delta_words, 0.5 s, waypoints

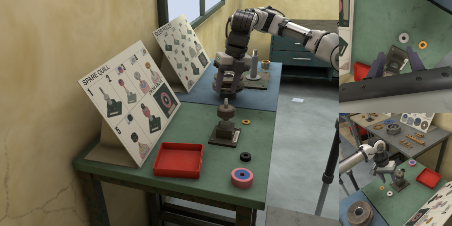R 167 412 921, -20 98 2, 93 19 31, 49. Camera 545, -3 47 88, 100 6 0

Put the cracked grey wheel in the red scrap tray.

R left 4 up 32 near 16 tipaway 3 ccw 21 tipleft 5 open 3
